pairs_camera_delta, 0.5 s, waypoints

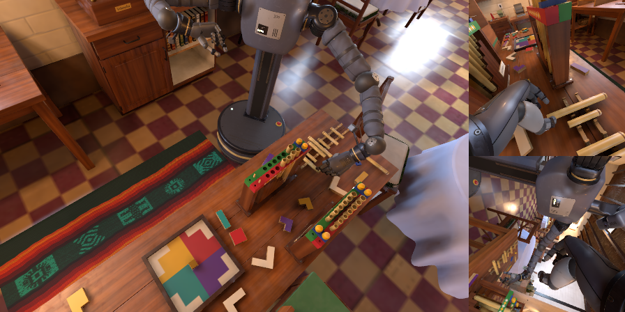R -52 -413 975, 65 75 12, 65 -63 43, 14, tips 15 27 124, 15 67 125, 6 43 74, -10 40 66, -21 39 60. L 380 40 1079, -34 19 92, 76 -51 39, 18, tips 15 -24 124, 15 -70 125, 7 -44 74, -10 -40 66, -21 -39 59. Base. Camera 1730, 8 -53 -84

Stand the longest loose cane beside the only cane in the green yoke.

R: position x=+1 y=+0 z=-1 rotation rx=-0.2 ry=-0.1 rz=+0.0 grip=-1 thumb thumb_x=+0 thumb_y=+0 thumb_z=+0 index index_x=+0 index_y=+0 index_z=+0 middle middle_x=+0 middle_y=+0 middle_z=+0 ring ring_x=+0 ring_y=+0 ring_z=+0 little little_x=+0 little_y=-1 little_z=-1 | L: position x=+0 y=+4 z=+2 rotation rx=-0.2 ry=-0.1 rz=-0.1 grip=+1 thumb thumb_x=+0 thumb_y=+0 thumb_z=+0 index index_x=+0 index_y=+0 index_z=+0 middle middle_x=+0 middle_y=+0 middle_z=+0 ring ring_x=+0 ring_y=+0 ring_z=+0 little little_x=+0 little_y=+0 little_z=-1 | base forward=+0 left=+0 turn_left=+0.0
